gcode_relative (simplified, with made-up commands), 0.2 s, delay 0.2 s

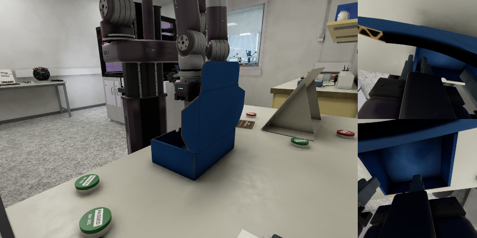R 398 -118 116, 0 0 -100, 25 -97 0, 0. L 373 15 104, 0 0 -100, 25 -97 0, 23. Base. Camera 809 -464 283, -77 57 -28, 59 80 -2

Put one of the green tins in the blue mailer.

T1 G91 G1 X0.0 Y0.0 Z0.0 A0.0 B0.0 C0.0 S0.3
T2 G91 G1 X0.1 Y-0.4 Z-6.6 A0.0 B0.0 C0.0 S0.3
